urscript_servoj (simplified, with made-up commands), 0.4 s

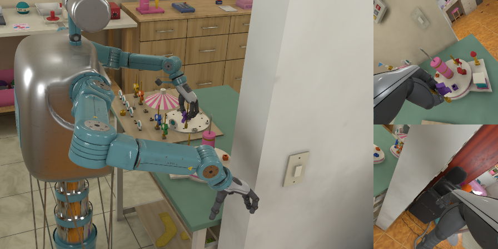R joints 66 111 -77 105 101 -38 -8, 347 -570 265, 0 0 -100, 100 0 0, 96, tips 15 -12 123, 21 106 124, 4 106 125. L joints 57 37 -58 93 70 -61 -16, 513 128 172, 1 1 -100, -51 86 0, 7, tips 15 -36 124, 22 -58 125, 4 -58 125. Torso joints 389. Base. Camera -193 -1385 1084, 37 79 -50, 92 -39 7
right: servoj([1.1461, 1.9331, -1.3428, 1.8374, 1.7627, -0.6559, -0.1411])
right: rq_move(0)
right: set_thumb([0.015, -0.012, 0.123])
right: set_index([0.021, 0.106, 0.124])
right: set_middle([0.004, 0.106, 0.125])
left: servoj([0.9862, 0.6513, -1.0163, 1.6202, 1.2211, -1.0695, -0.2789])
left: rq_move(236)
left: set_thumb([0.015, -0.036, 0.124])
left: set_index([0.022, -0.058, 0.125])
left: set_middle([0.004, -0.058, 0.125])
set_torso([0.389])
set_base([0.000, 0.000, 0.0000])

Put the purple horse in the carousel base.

right: servoj([1.1467, 1.9339, -1.3435, 1.8381, 1.7643, -0.6551, -0.1420])
left: servoj([1.0000, 0.4222, -1.0697, 1.3395, 1.2843, -1.0382, -0.5533])
left: rq_move(255)
left: set_thumb([0.016, -0.051, 0.119])
left: set_index([0.021, -0.048, 0.122])
left: set_middle([0.004, -0.054, 0.123])
